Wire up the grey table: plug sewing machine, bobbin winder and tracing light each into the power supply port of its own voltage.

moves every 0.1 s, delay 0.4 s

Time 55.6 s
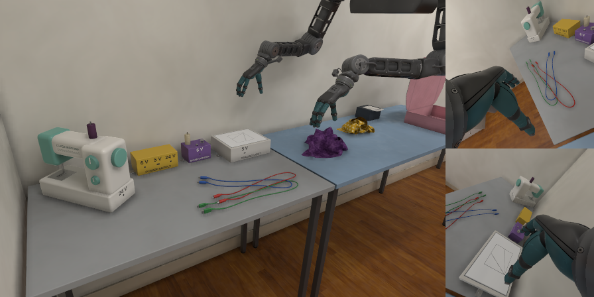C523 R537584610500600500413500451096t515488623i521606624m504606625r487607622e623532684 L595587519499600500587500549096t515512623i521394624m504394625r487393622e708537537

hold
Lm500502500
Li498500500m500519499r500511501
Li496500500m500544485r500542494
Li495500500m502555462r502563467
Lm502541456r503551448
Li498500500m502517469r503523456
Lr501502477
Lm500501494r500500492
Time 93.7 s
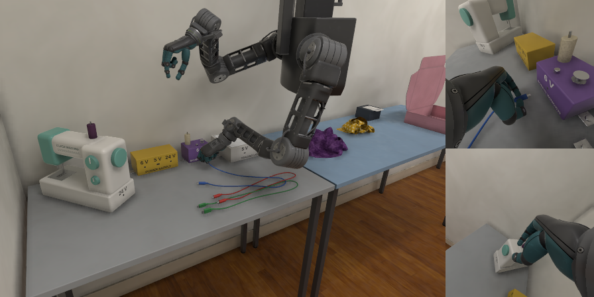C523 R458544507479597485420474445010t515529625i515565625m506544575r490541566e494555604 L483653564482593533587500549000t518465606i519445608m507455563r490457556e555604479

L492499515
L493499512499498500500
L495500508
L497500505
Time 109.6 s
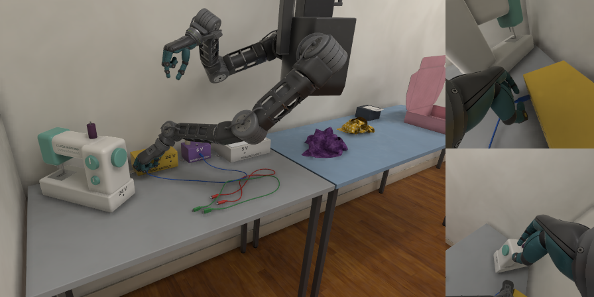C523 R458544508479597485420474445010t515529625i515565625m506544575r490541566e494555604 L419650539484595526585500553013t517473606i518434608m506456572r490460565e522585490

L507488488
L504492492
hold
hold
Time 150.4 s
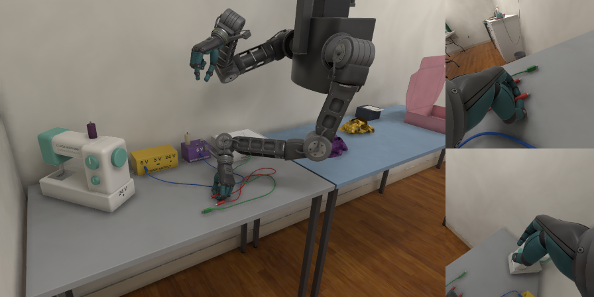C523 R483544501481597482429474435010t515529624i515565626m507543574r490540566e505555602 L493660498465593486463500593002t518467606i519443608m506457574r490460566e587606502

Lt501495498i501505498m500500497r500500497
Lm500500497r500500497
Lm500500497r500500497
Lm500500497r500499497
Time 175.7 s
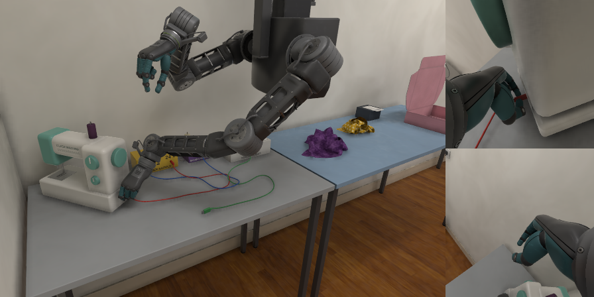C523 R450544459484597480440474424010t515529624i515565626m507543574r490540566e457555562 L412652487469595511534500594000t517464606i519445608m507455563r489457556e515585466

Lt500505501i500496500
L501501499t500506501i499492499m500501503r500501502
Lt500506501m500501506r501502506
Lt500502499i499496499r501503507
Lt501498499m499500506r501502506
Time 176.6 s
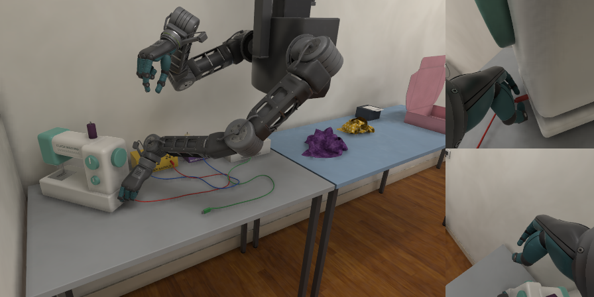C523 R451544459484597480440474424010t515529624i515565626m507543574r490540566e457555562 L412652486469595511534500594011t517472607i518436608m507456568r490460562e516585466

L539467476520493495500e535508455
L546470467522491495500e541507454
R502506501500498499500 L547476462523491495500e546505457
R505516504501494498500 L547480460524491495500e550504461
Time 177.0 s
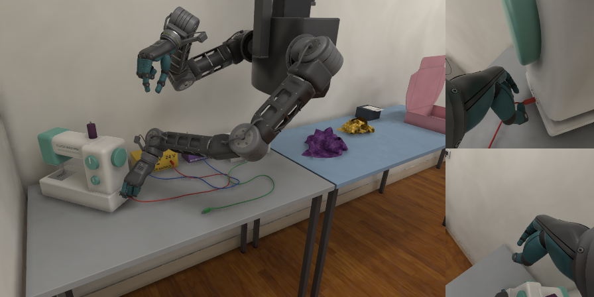C523 R450544459484597480440474424010t515529624i515565626m507543574r490540566e457555562 L417645484471594516531494595015t517474606i517432608m506457574r490459566e519587460

R508530506501489497500 L548482458525491496500e553500465
R512543509501483496500 L548482458525491497500e555497468
R515552511502480495500 L548482458524491498500
R516556512502479494500 L548483458524491499500
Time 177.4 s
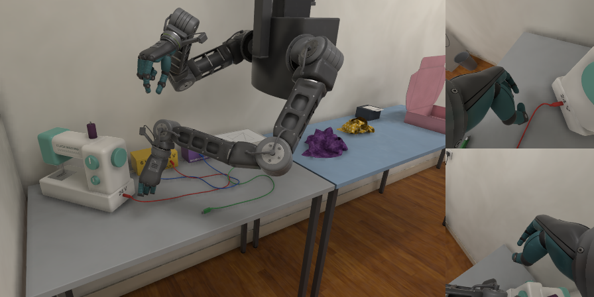C523 R451546459486597479441475423010t515529624i515565626m507543574r490540566e457556563 L436633471473587541518462591015t517474606i517432608m506457574r490459566e535590442

R516557511502478494500 L548483458525491500500
R516558511503478494500 L548483458525491501500
R516558511504478494500 L548484459524491502500
R516558511504478495500 L546485461523492502500
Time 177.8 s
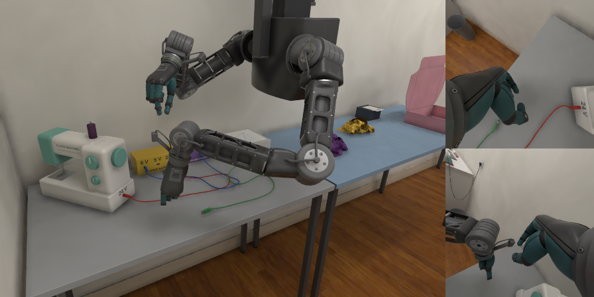C523 R457564463496598479460480410010t515529624i515565626m507543574r490540566e459566572 L456625455470570565505433574015t517474606i517432608m506457574r490459566e558589428

R516558511504478495500 L542486465520493502500
R516557511504478495500 L536488470517493503500
R515557511505478496500 L528491477514495503500
R516557510505477497500 L521494483511496502500
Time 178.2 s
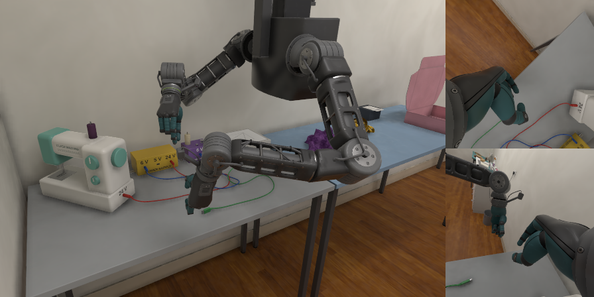C523 R463585467509598484486485402010t515529624i515565626m507543574r490540566e463577582 L472618440461547579498414550015t517474606i517432608m506457574r490459566e582583421

R515556509505478497500 L512495490507498501500
R515554509505479497500 L506498495
R512550507505481498500 L501500499
R508543505504484499500
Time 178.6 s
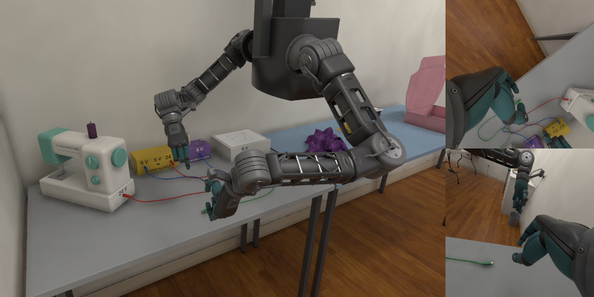C523 R471613472519598496521492402010t515529624i515565626m507543574r490540566e467582585 L488611427451523584498403525015t517474606i517432608m506457574r490459566e597580423

R504534502503487500500
R501525501502491500500
R500515500501494500500
R500507500
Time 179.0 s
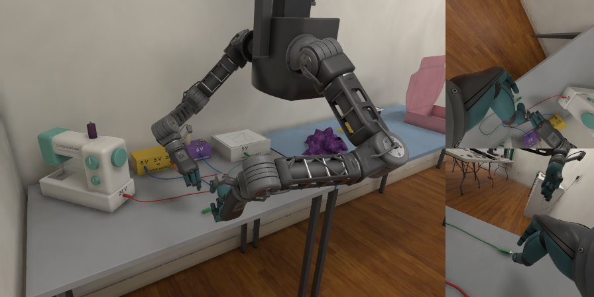C523 R477635476522597510548498412010t515529624i515565626m507543574r490540566e471585580 L490610425450519585498402520015t517474606i517432608m506457574r490459566e599580424

hold
hold
hold
R503503497
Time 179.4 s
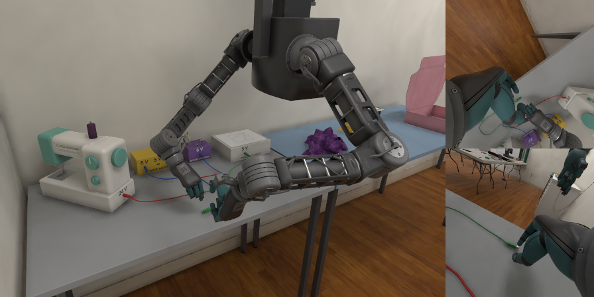C523 R478644476521597515558499419010t515529624i515565626m507543574r490540566e473585573 L490610425450519585498402521015t517474606i517432608m506457574r490459566e599580424

R507508493
R512513489
R514516488
R512517490501501500500e507500487
R508517493e503497490
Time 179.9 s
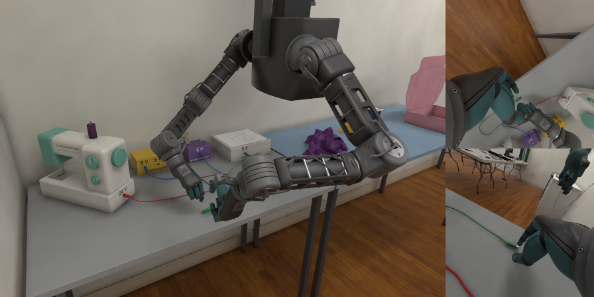C523 R479645475521597515559500419010t515529624i515565626m507543574r490540566e474585573 L490610425450519585498402521015t517474606i517432608m506457574r490459566e599580424

R503514496e500497493
R501511499e499497497
R500506500
R500502500500501500500
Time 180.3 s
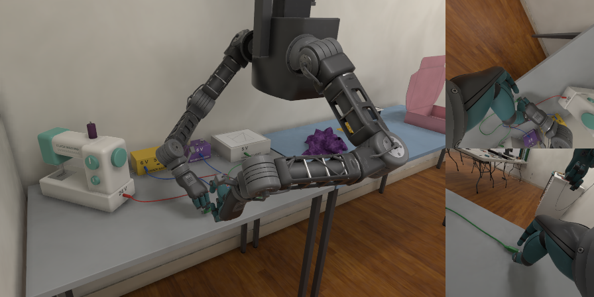C523 R484652471521596516558500419010t515529624i515565626m507543574r490540566e477586567 L490610425450519585498402521015t517474606i517432608m506457574r490459566e599580424

hold
Rt499504500i500495500
hold
Rt500504500i501494500
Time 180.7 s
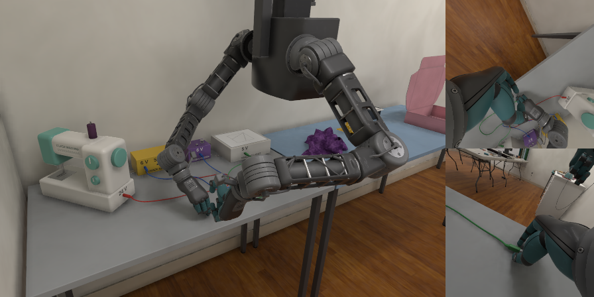C523 R485656470521596516558500419010t515529624i515564625m507543574r490540566e477585565 L490610425450519585498402521015t517474606i517432608m506457574r490459566e599580424

Rt500504500i501494500
Rt500504500i501494500
Rt500504500i501494500
Rt500505500i501494499
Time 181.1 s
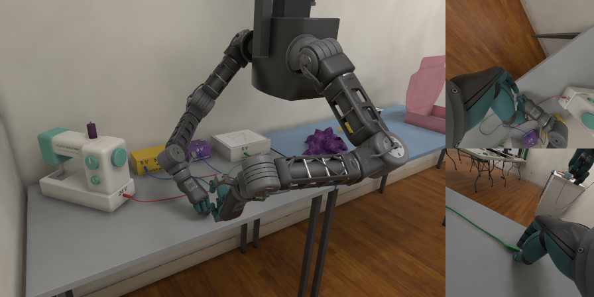C523 R485656470521597515558500418005t515532624i515561626m507543574r490540566e477585565 L490610425450519585498402521015t517474606i517432608m506457574r490459566e599580424

Rt500505499i500494498
Rt501515494i502485493m500500498r500500498
Rt503525489i505476488m500500497r500500497
Rt503525489m500500497
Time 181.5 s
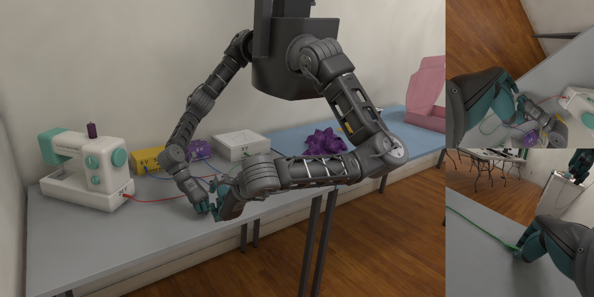C523 R485655470521597515557501418000t515534625i516555626m507543574r490540566e477585565 L490610425450519585498402521015t517474606i517432608m506457574r490459566e599580424

R500500500t502516494i503485494m500500497r500500497
Rt501512496i502489496m500500497r500500497
Rm500500497
Ri501487495m500500497r500501497
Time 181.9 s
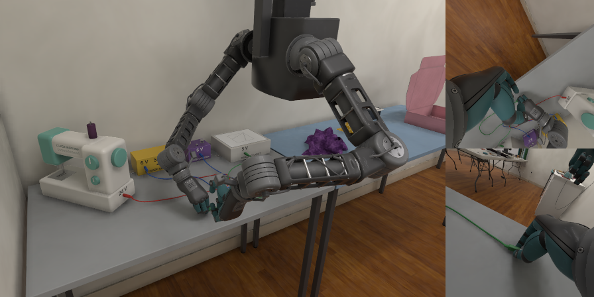C523 R485656470521597516557501418000t515536624i516553625m507543572r490541563e477585565 L490610425450519585498402521015t517474606i517432608m506457574r490459566e599580424

Rm500500497
R500498500
R500489500t502511496m500500497r500501498
R498477499499501500500 L499500502
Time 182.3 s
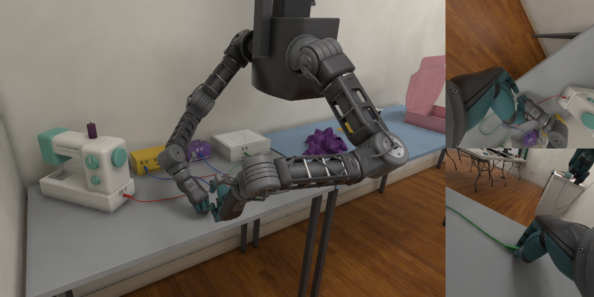C523 R485656470521597515558500418000t515536624i517554626m507543568r490541560e477585565 L490610425450519585498402521015t517474606i517432608m506457574r490459566e599580424

R486467494497508498500 L494504509
R473462490494517497500t502512496i502488495m500501499r500501499 L488509519
R465463488492522496500 L480515531
R465468488491522496500 L475518540
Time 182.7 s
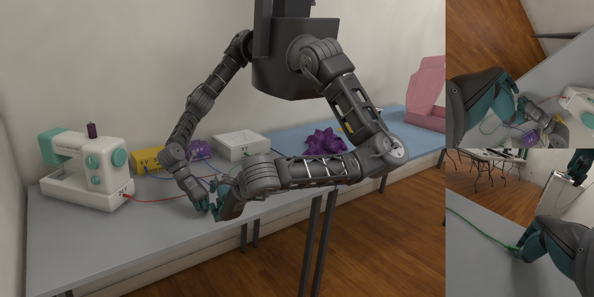C523 R485653470521597515557500418000t515536624i516554626m507544565r490542557e476585566 L490610425450519585498402521015t517474606i517432608m506457574r490459566e599580424

R469474488491520497500t503515495i503486494m500501499 L473520545
R474478490492517498500t503518494i503483493 L473520544
R481484493494513499500t502515495i502486494r500500499 L477518538
R487489495496510499500t502512496i501488495 L481514532
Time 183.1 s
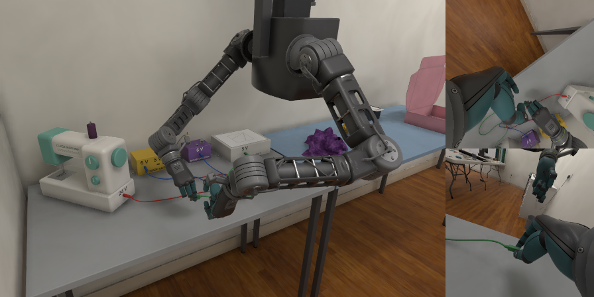C523 R475639466526596503540492409000t515535624i516553625m507544563r490543556e472584573 L486614432450519585498402521015t517474606i517432608m506457574r490459566e597582425

R494495496 L486511524500499499500
L489508517
L494505508
R500500500
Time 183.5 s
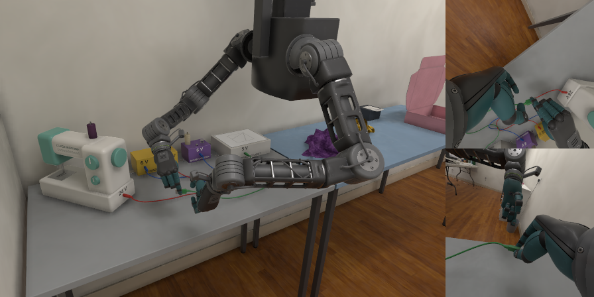C523 R464629462528595485514480403000t515536624i516553625m507545563r490543556e470584578 L474623452450519585498402520015t517474606i517432608m506457574r490459566e589589430

L501500500
hold
hold
L499503503500499501500
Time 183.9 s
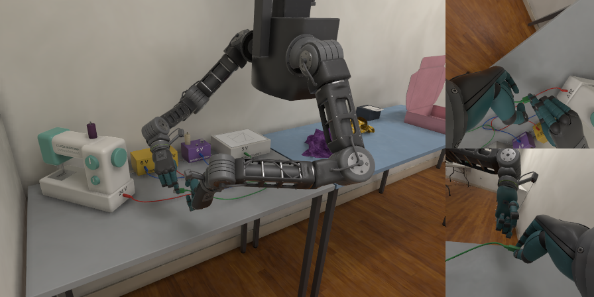C523 R462628461528594483511479403000t515536624i517554625m507545563r490543555e470584578 L470625458450519584497402520015t517474606i517432608m506457574r490459566e585593433

L497506507500497502500
L495509512501496502500
L493511515501495503500
L492510514501494503500
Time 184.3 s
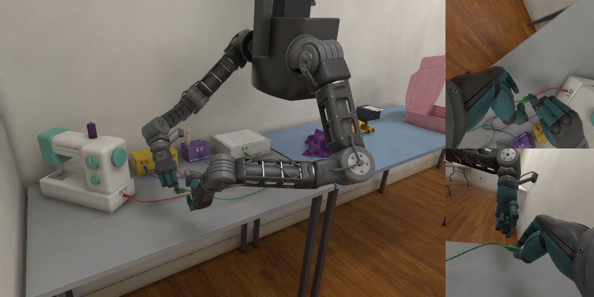C523 R463628461528594483511479403000t515536624i517554625m507545563r490543555e470584578 L471625458449519584497402521015t517474606i517432608m506457574r490459566e586593433

L492508513501494503500
L492504510501496502500
L493502507501497502500
L496500503500498501500
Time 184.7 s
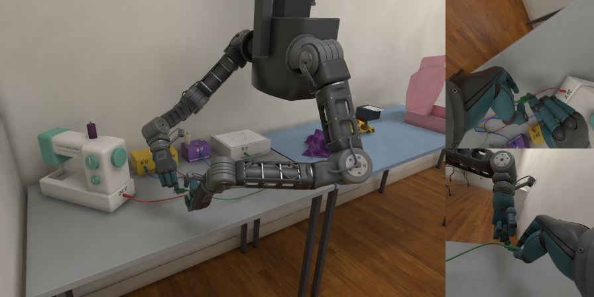C523 R463628461528594483511479403000t515536624i517554625m507545563r490543555e470584578 L468629463444516581500402519015t517474606i517432608m506457574r490459566e586595437

Rt504512496
L500500500
Lt501495500i501505500
hold
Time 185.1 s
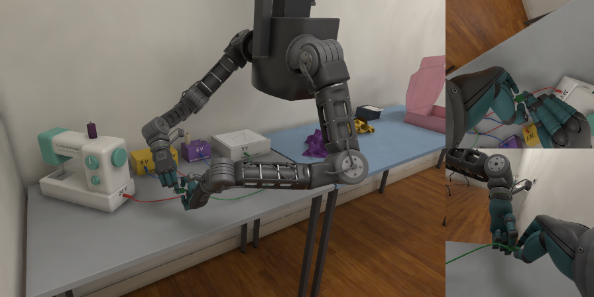C523 R462628461528595483511479403000t515536624i517554625m507545563r490543555e470584578 L465631466439513578502402518015t517474606i517432608m506457574r490459566e586598441

Li501505500
Lt500498500i500505500
Li500505500
Lt500498500i501505500
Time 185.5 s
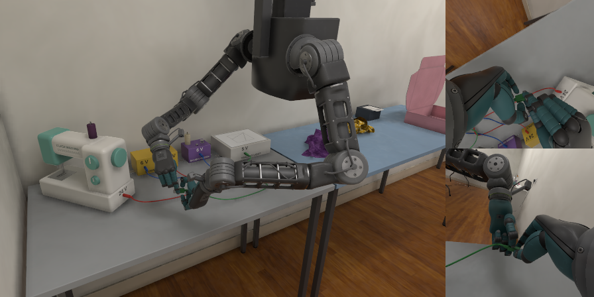C523 R462628461528594483511479403000t515536624i517553625m507545563r490543555e470584578 L465631466438513578501402518012t517472607i518434608m506457574r490459566e586598441

Lt500499500i501506500
Lt501493497i502508496m500500499r500500499
Lt502483492i503516490m500500497r500500497
R500500500 Lt502476486i504521484
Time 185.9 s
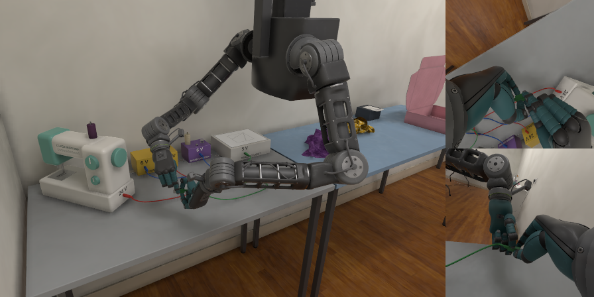C523 R463629461528594483511479403000t515536624i517553625m507545563r490543555e470584578 L465631466438513578501402518006t518469607i518440608m506457574r490459566e586598441

Lm500500497r500500497
Lt503478487m500500497r500500497
Lm500500497
Lm500500497r500500497
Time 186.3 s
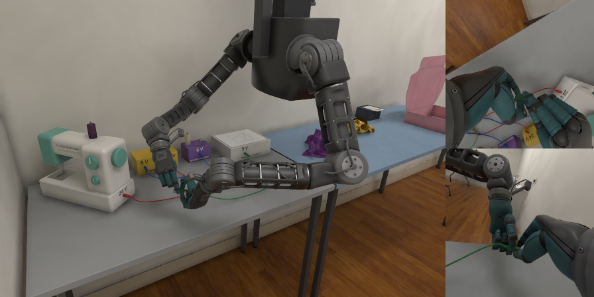C523 R463628461528594483511479403000t516536624i517553625m507545563r490543555e470584578 L465631466438513578501402518003t518468606i519442608m506457573r490459565e586598441

hold
Lt503478486i505521485m501500497r500499497
hold
Rt502509497i501491497 Lm500500497r500499498
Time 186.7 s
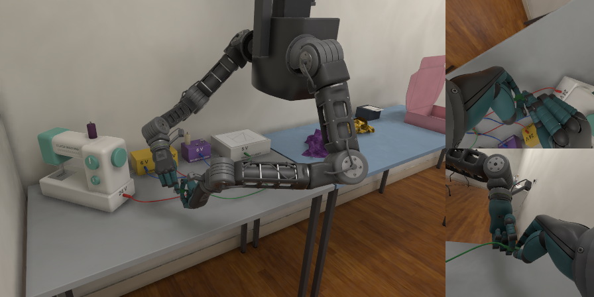C523 R463628461528594483511479403000t516536624i517553625m507545563r490543555e470584578 L465631467438513578501402518002t518467606i519442608m506456568r490459561e586598441

Rt501503499i500497499
Rt500499500i500501500 Lm500499498r500499499
Rt500497500i500503500
Rt501495500i500505500
Rt500494500i499508499m500499505r500498504
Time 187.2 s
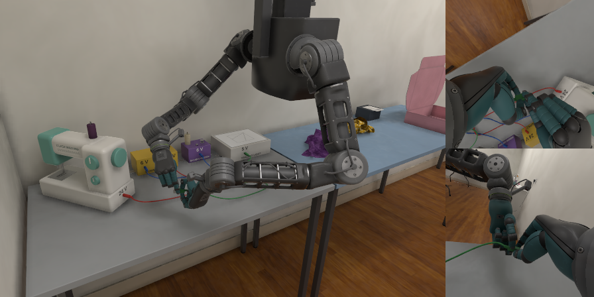C523 R463628461528594483511479403000t515536624i517554626m507545563r490543555e470584578 L465631466438513578501402518002t518466606i518442608m507456564r490458557e586598441

Rt500498501i499506500m500499504r500497506
Rm500499507r500497507
R499498500t500499500i499503500m500501504r500499506
R494489501t500499500m499501504r500500505
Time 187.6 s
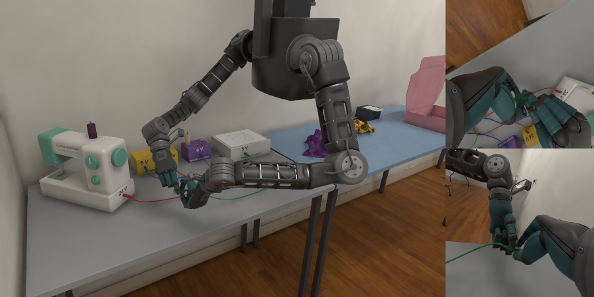C523 R463628461528594483511479403004t515533624i517557626m507545563r490543555e470584578 L465631466438513578501402518002t518466606i518442608m507456563r490457556e586598441

R488477502500501500500m499500502e489490504
R485461502500505501500m500500502
R485448502500509503500m500500502
R490440500499515505500m500500502
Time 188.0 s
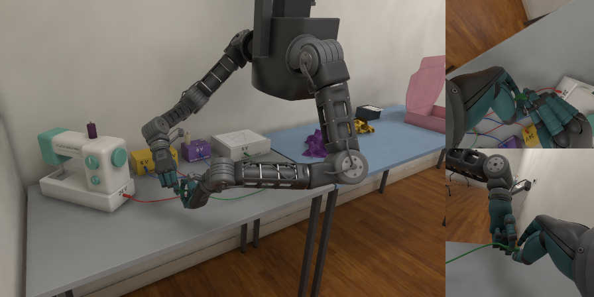C523 R462628461528594483511479403010t515530625i516564625m507545570r490540564e470584578 L465631466438513578501402518002t518466606i518442608m507455563r490457556e586598441

R495437499499519506500 L500500502
R497436498499521506500m500499501 L496501508496504499500
R497435497500521506500m500499501 L492502517491508498500
R496435496501521506500 L485503528485513498500
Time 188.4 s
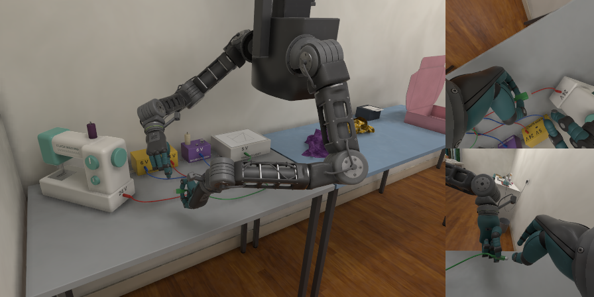C523 R456610462523595480502479402011t515529625i515565625m506545572r490540566e465579582 L465631466438513578501402518002t518466606i518442608m507455563r490457556e586598441

R496435496501522507500 L482504537481517498500
R496438497501521507500 L479504543478520499500
R497440497501520506500 L479504544477521500500
R497447497502518505500 L480505545477521501500
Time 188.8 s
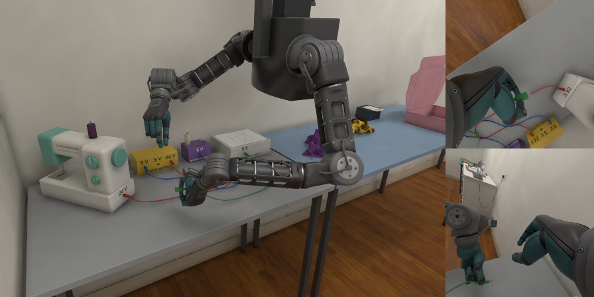C523 R454583461508596474475477406011t515529625i515565625m506543574r490540566e459573584 L463632471445521581502404526002t518466606i518442608m507455563r490457556e583598441

R498456497502515504500 L480505545477520503500
R498467498502511503500 L480505546477520505500
R499477499501508503500 L481505547478520507500
R499488499 L482506547478521509500
